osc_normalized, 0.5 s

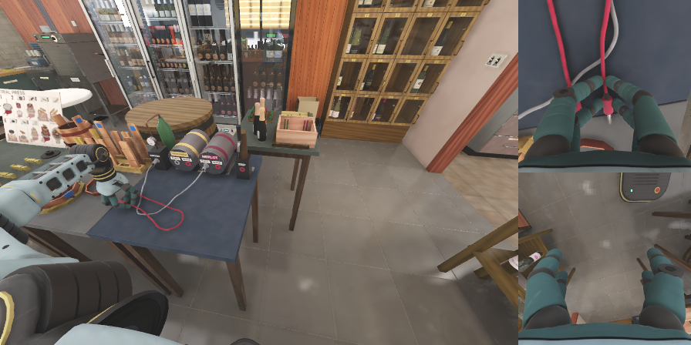R 384 -382 332, 0 0 -100, 0 100 0, 112, tips 19 -66 131, 19 66 131, -19 66 131, -19 -66 131. L 282 690 16, 0 0 -100, -100 -6 0, 1, tips 18 8 132, 19 -9 132, -19 -8 130, -19 17 130. Base. Head 27 40. Camera 127 39 532, 68 35 -64, 45 -89 0

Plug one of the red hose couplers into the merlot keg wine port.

[0.003, 0.002, 0.000, 0.000, 0.000, 0.000, -1.00, 0.000, 0.000, 0.000, 0.000, 0.000, 0.000, 0.000, 0.000, 0.000, 0.000, 0.000, 0.000, 0.008, -0.007, 0.081, 0.002, 0.001, -0.157, 1.00, 0.000, -0.009, -0.008, 0.000, 0.013, -0.015, 0.000, 0.019, -0.015, 0.000, -0.013, -0.013, 0.000, 0.000, 0.000, 0.000, 0.000]
